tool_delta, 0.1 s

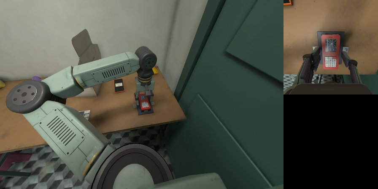R 13 418 343, 0 100 0, 98 0 18, 64. Base. Camera 471, 0 74 67, 100 0 0

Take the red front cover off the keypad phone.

R500500502500500500500 B500500500
